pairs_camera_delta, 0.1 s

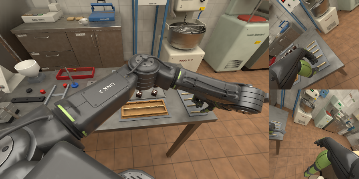R 531 48 149, 0 69 73, 45 -65 62, 96, tips 15 -12 123, 21 106 124, 4 106 125, -13 107 122, -28 104 102. L 310 86 522, 1 69 73, 10 72 -68, 14, tips 15 -32 125, 24 -62 126, 7 -61 126, -10 -40 66, -21 -39 59. Base. Head 27 47. Camera 491, 0 -69 -73

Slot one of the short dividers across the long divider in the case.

R: position x=+0 y=+0 z=+0 rotation rx=+0.0 ry=+0.1 rz=-0.1 | L: position x=+0 y=+2 z=+3 thumb thumb_x=+0 thumb_y=+0 thumb_z=+0 index index_x=+0 index_y=+0 index_z=+0 middle middle_x=+0 middle_y=+0 middle_z=+0 ring ring_x=+0 ring_y=+0 ring_z=+0 little little_x=+1 little_y=+0 little_z=-1 | base forward=+0 left=+0 turn_left=+0.0
